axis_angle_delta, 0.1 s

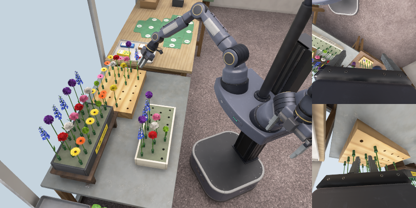R 489 -609 877, 59 6 -80, -8 100 2, 26. L 300 368 1235, 19 0 -98, 0 100 0, 110. Base. Camera 865 609 1914, -25 -61 -75, -93 37 1

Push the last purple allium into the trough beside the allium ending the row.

right position: 1.3 -3.9 -0.8; rotation: -0.09 -1.00 0.00 4.6
left position: 0.0 0.0 0.0
base: 0.0 0.0 0.0
